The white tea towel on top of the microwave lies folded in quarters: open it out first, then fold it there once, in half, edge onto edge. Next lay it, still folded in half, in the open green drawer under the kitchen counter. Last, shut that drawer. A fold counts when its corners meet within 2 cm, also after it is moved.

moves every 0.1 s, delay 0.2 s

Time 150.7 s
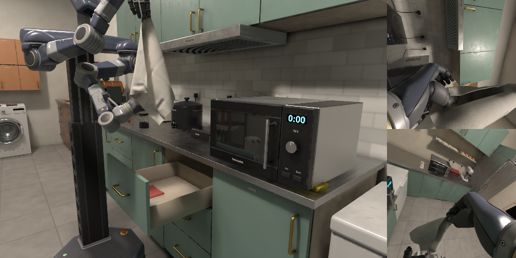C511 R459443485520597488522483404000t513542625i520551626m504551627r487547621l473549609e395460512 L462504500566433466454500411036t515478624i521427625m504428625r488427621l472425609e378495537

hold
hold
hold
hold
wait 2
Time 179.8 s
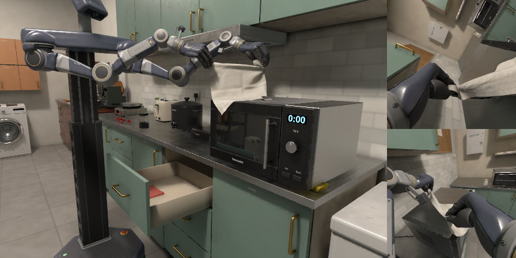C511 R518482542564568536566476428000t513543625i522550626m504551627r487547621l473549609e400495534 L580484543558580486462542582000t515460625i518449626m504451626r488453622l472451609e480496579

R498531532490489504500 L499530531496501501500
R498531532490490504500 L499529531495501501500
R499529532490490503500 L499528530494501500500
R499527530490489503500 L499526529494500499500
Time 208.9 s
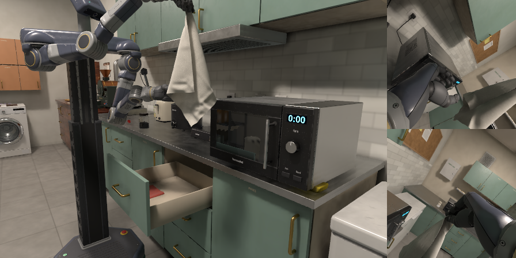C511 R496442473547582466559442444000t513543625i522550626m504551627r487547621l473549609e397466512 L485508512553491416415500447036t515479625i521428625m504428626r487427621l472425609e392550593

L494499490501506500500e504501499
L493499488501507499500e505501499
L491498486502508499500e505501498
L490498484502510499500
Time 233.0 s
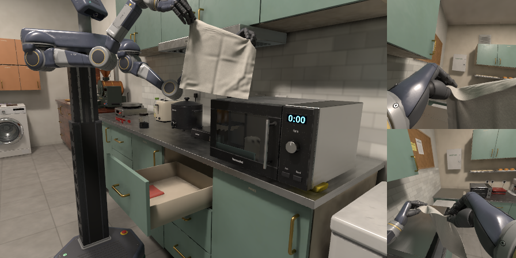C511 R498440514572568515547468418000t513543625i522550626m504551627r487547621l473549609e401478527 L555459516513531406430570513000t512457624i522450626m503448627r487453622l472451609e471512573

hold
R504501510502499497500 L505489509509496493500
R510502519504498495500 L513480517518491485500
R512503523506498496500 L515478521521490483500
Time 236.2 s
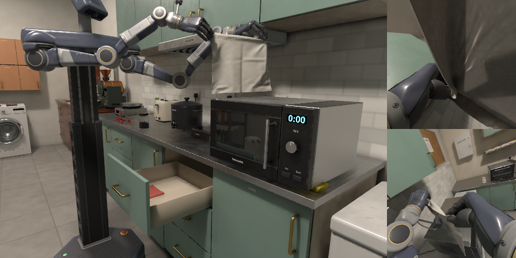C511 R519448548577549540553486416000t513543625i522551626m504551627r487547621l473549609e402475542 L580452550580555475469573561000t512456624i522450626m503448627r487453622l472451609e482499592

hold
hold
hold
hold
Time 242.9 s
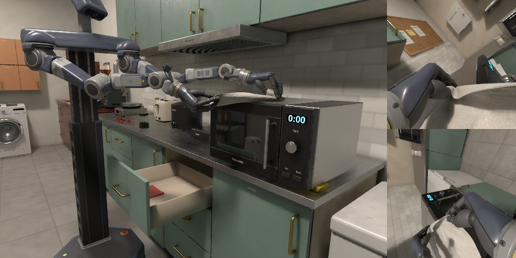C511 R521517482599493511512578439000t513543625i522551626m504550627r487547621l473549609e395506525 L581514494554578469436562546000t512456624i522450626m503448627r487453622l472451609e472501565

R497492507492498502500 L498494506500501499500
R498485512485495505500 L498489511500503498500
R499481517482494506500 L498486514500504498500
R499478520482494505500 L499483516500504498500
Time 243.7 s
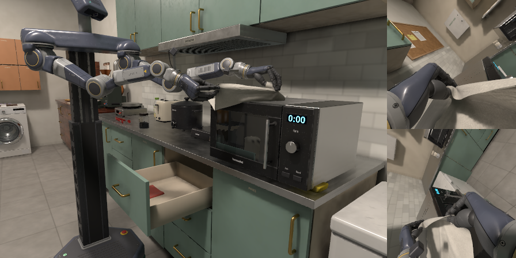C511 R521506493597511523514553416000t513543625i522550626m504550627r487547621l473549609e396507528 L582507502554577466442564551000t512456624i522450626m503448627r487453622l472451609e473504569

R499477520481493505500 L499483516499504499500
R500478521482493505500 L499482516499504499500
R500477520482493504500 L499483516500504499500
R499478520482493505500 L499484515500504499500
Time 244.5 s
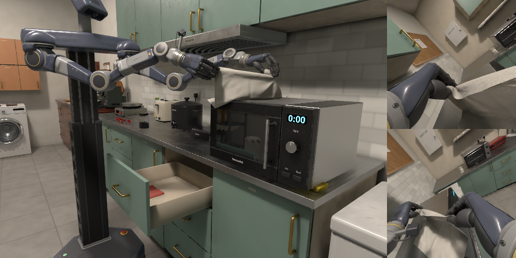C511 R523488511587540527529503404000t513543625i522550626m504550627r487547621l473549609e398501532 L583493515553574459451566557000t512456624i522450625m503448627r487453622l472451609e477502576

R499508524481493504500 L499509518500504499500
R498516520482493504500 L498514516500504499500
R497520518482493504500 L498515515500504499500
R497521518482493505500 L498515514500504498500
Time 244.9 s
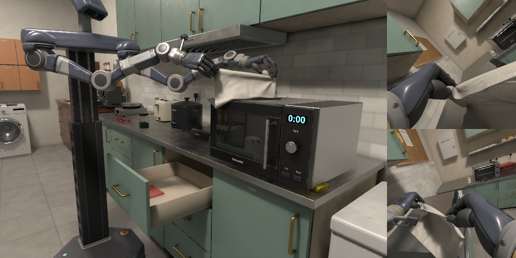C511 R523490522581554523539478411000t513543625i522550626m504551627r487547621l473549609e398501534 L584495524552573456456567559000t512456624i522450625m503448627r487453622l472451609e478504580

R498521519482493505500 L498515514499504498500
R498519519482493504500 L498515514499504499500
R497519517482493504500 L498515513500504499500
R498517516482492504500 L498513513500503499500
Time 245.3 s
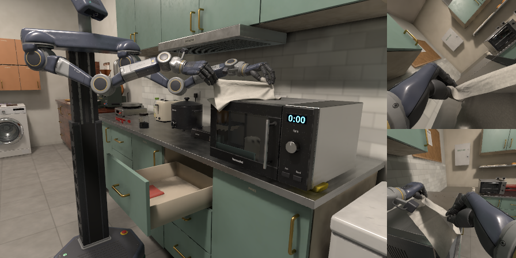C511 R523500530575565514550458424000t513543625i522550626m504551627r487547621l473549609e397506535 L584502530551571452461569561000t512456624i522451625m503448627r487453622l472451609e477508584

R498516515482492505500 L498511512500503499500
R498515514483493504500 L498511510500504498500
R498508509490496502500 L498506506
R497502503
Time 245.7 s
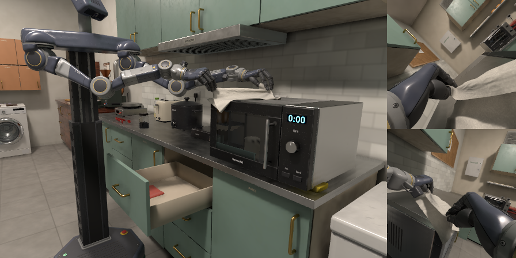C511 R523508536569572503561444445000t513543625i522550626m504551627r487547621l473549609e395509536 L584509535549571449465570563000t512456624i521451625m503448627r487453622l472451609e477509587

hold
R497499499500500500500 L497498500500500500500
hold
hold
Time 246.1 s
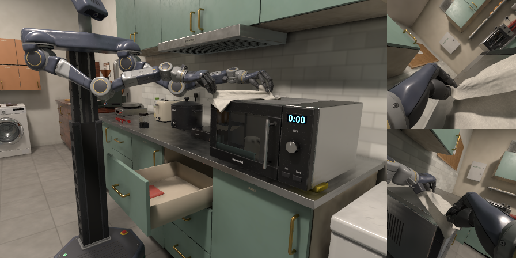C511 R522510537568573500563441450000t513543625i522550626m504551627r487547621l473549609e395510536 L584510536549570448467570563000t512456624i521451625m503448627r487453622l472451609e477509588

R496502501494496499500 L497502507498501502500
R495506500487493498500 L496505513496503504500
R495507499485492498500 L495506515495503504500
R495506499487492498500 L495505514495502504500
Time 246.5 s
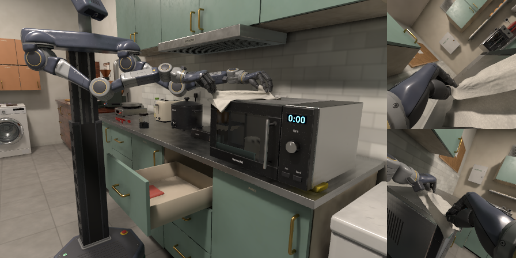C511 R522511537569573498565438456000t513543625i522550626m504551627r487547621l473549609e395510535 L583511538547570446466570562000t512456624i521451625m503448627r487453622l472451609e478509588

R495505499489493498500 L496505512496502504500
R495504499490495499500 L496503510497502503500
R496502500494497499500 L496501505
hold
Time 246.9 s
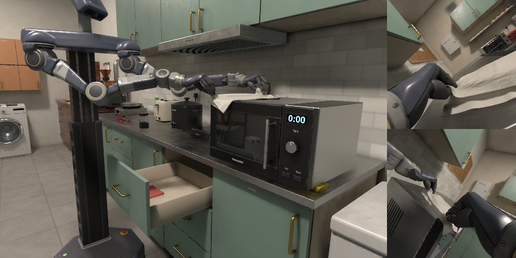C511 R521514537571570492566429476000t513543625i522550626m504551627r487547621l473549609e392515531 L582514543541569440464572559000t512456624i521451625m503448627r487453622l472451609e478509592

hold
R498498500
L498498501
R498498500
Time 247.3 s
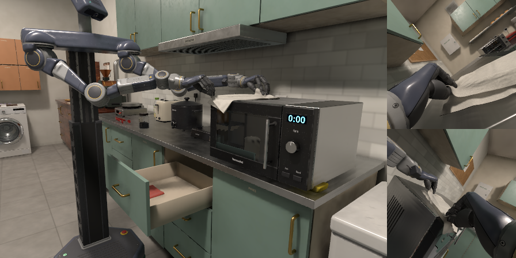C511 R521515537572569491566428480000t513543625i522550626m504551627r487547621l473549609e391517530 L582514544540569439464573558000t512456624i521451625m503448627r487453622l472451609e478509592

R499492501 L498492506
R501485502501499500500 L498485512500498500500
R504483503502499500500 L499482520500496500500
R506485502502499500500 L499485525500496500500
R506491503502498500500 L499491528499496500500
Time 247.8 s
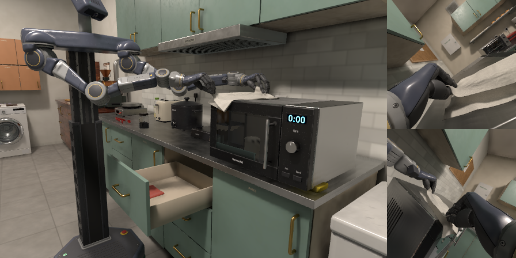C511 R522512537572569492567428480000t513543625i522550626m504551627r487547621l473549609e392515530 L582511546541569440463573558000t512456624i521451625m503448627r487453622l472451609e479509593

R506497504503498500500 L499498529500495500500
R506504503503498500500 L499504526500495500500
R505509503502498499500 L499509523500496500500
R503511502501499499500 L499511517500497500500
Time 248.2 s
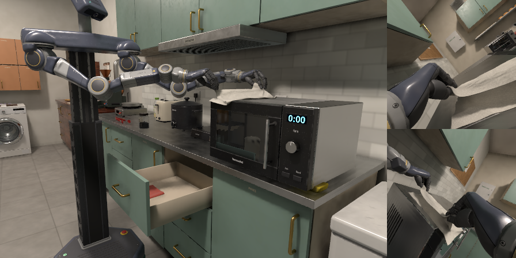C511 R525508538572569496567429478000t513543625i522550626m504551627r487547621l473549609e395509532 L583508559545569443459573555000t512456624i521450625m503448627r487453622l472451609e478512597

R501511501 L499511511
R498507500 L498507506500499499500
L498502502
R497499500
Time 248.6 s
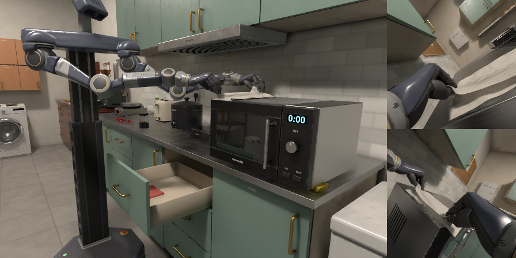C511 R528513539572569499567429478000t513543625i522550626m504551627r487547621l473549609e396507533 L583513566547569445456573553000t512456624i522450625m503448627r487453622l472451609e476515600

hold
hold
R497493497 L496493500
R496489493 L493489500
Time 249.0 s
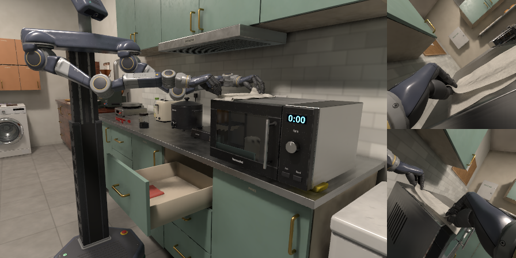C511 R528514539572569499567429478000t513543625i522550626m504551627r487547621l473549609e396507534 L584514567548568445457573553000t512456624i522450625m503448627r487453622l472451609e476515600

R496489489 L490490500
R496493486 L489493500
R496498486 L490498500
R497503489 L491503500
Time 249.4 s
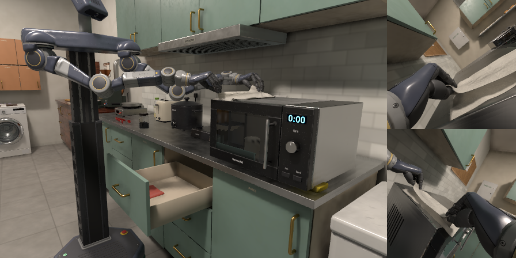C511 R528511537572569499567429478000t513543625i522550626m504551627r487547621l473549609e396507532 L582511567548568445457573553000t512456624i522450625m503448627r487453622l472451609e475516599

R498507492 L493507501
R498508496 L495508501
R497505498 L497505500
hold
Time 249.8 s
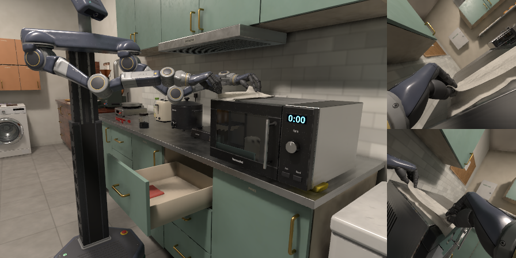C511 R528512532572569499567429478000t513543625i522550626m504551627r487547621l473549609e396507530 L579512567548568445457573553000t512456624i522450625m503448627r487453622l472451609e473520599

hold
hold
hold
hold
hold
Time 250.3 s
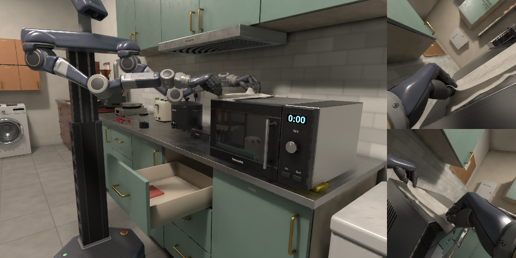C511 R528514531572569499567429478000t513543625i522550626m504551627r487547621l473549609e395507529 L578513567548568445457573553000t512456624i522450625m503448627r487453622l472451609e472521599

L498499500
hold
L498499500
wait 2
R495499498 L496499499
R492499496 L493499496
R490499494 L490499494
R488499493 L489499494
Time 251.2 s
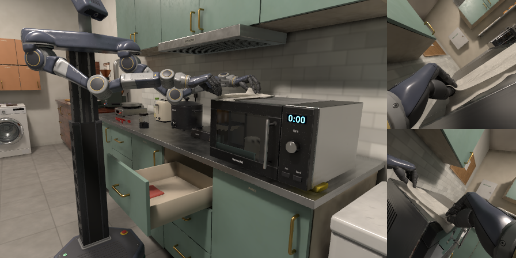C511 R527514531572569499567429478000t513543625i522550626m504551627r487547621l473549609e395508529 L578514566548568445456573553000t512456624i522450625m503448627r487453622l472451609e472521599

R488500494 L489499494
R489499494e495505489 L490499494
R491499495 L491500495
R492499496 L493500496
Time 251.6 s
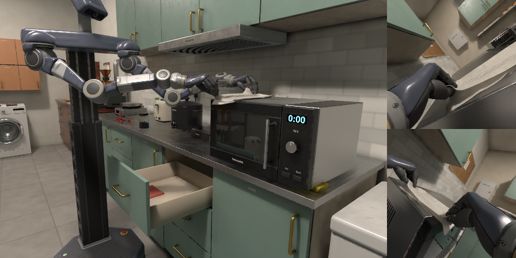C511 R523514528572569499567429478000t513543625i522550626m504551627r487547621l473549609e392513525 L574514563548568445457573553000t512456624i522450625m503448627r487453622l472451609e469524597

L495499498
R497499500
hold
hold
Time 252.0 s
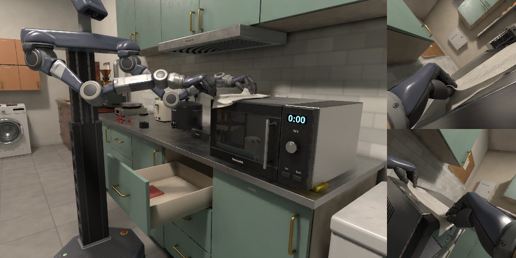C511 R521514526572569499567429478000t513543625i522550626m504551627r487547621l473549609e390515522 L572514562548568445457573553000t512456624i522450625m503448627r487453622l472451609e468526596

hold
R499499498 L498497500
R500499495 L498496500t505487495i499508497m501505497r500497500l499497501
R500498494 L498495500t504502499i499495500m501495498r500492500l499489501
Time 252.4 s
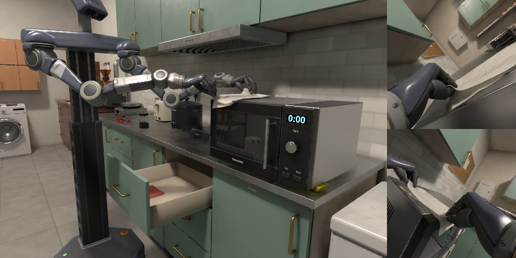C511 R522514526572569499567429478000t513543625i522550626m504551627r487547621l473549609e390515522 L572514562548568445457573553000t512456624i522450625m503448627r487453622l472451609e468526596

R499499495 L498495501t503515500i499485500m501488498r500482500l499483501
R499499496 L498496501t504518501i499483500m501486499r500486500l500487500
R499499498 L498497502t502515501i500486499r500491499
L497497502t500506501i500494500m500496500r500495500l501495499
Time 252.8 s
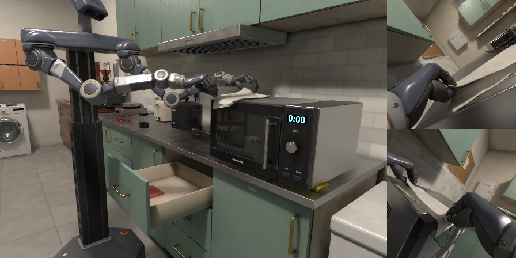C511 R522514524572569499567429478000t513543625i522550626m504551627r487547621l473549609e391513521 L572513562548568445457573553009t514464623i521441625m504440625r487440622l471437610e468526596

L496497503i500499500
L495499505t500499500e500501506
L494499508
L493499511
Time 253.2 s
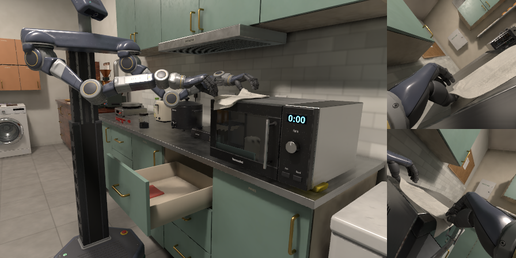C511 R523514523572569499567429478000t513543625i522550626m504551627r487547621l473549609e391513521 L571512563548568445457573553026t515474625i521433625m504433625r487433622l472431609e468527597

L492499513
L490499513
L490498514
L490499515
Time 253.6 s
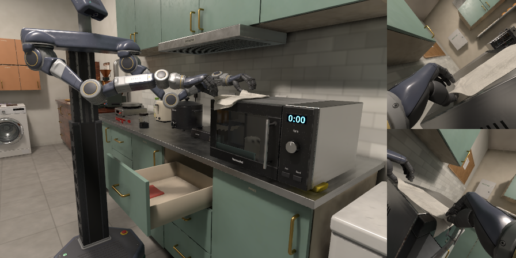C511 R523514524572569499567429478000t513543625i522550626m504551627r487547621l473549609e391513521 L569512568548568445457573553025t515473624i521433625m504433625r487433622l472431609e467528599

L490499516
L489497516
L490494516
L490491514
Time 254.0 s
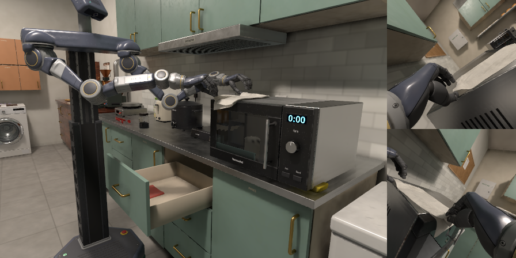C511 R523514524572569499567429478000t513543625i522550626m504551627r487547621l473549609e391513521 L565512575548568445457573553025t515473624i521433625m504433625r487433622l472431609e465530601

L491490512
L495493508
hold
hold
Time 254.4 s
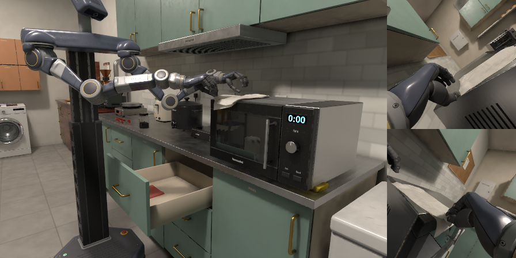C511 R523514524572569499567429478000t513543625i522550626m504551627r487547621l473549609e391513521 L562509580548568445457573553025t515473624i521433625m504433625r487433622l472431609e464530604

hold
L501497483502499502500
L505495466503498504500
L507495459504498504500
L507496459504499504500
